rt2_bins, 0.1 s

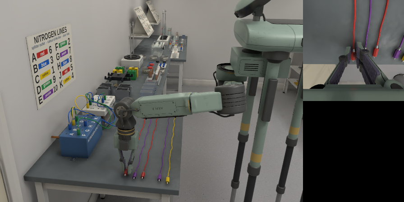R 628 324 791, 0 4 -100, -100 -1 0, 12. Base. Camera 416 1201 1443, 12 -91 -38, -99 -14 1

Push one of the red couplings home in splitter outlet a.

0 130 127 142 120 127 139 254 128 128 128
